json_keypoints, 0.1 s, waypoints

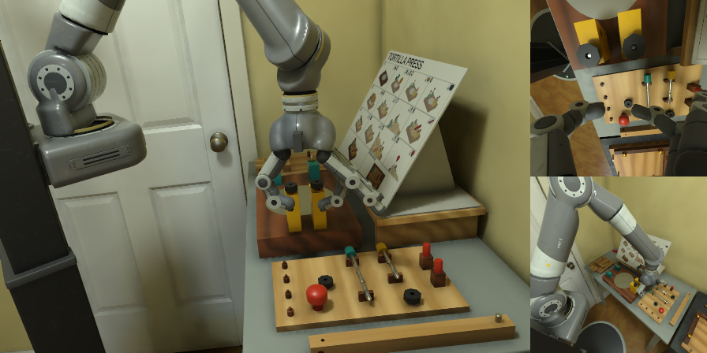R 315 -409 134, -6 -3 -100, 69 -73 -1, 40, tips 0 -33 158, 30 123 159, 0 30 160, -30 123 158. Base. Camera -100 -926 461, 51 78 -36, 81 -58 -11
{"arm": {"points": [322.4, -404.9, 253.4, 294.9, -387.3, 134.1, 336.0, -430.7, 133.2], "thumb": [0.0, -32.8, 157.6], "index": [30.3, 122.6, 158.9], "middle": [0.0, 30.3, 160.4], "ring": [-30.3, 123.5, 157.6]}, "base": [0.0, 0.0, 0.000]}

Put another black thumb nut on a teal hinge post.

{"arm": {"points": [309.0, -443.8, 214.0, 288.9, -423.3, 93.8, 308.8, -479.5, 95.6], "thumb": [0.0, -32.6, 157.4], "index": [30.3, 126.2, 156.3], "middle": [0.0, 30.2, 160.4]}}
